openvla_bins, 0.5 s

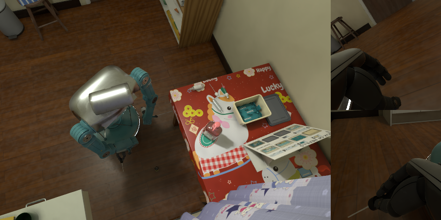R -369 412 1752, -6 88 47, -97 -15 17, 4, tips 16 36 124, 21 54 126, 4 55 125. L -184 19 2007, 6 12 99, 51 85 -13, 36, tips 15 -21 124, 21 -72 126, 4 -72 125. Base. Camera 2061, 3 -38 -93

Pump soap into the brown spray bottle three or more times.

128 128 128 128 128 128 0 128 128 128 128 128 128 128 128 128 128 128 128 128 128 128 96 128 128 128 128 128 128 128 128 128 123 142 91
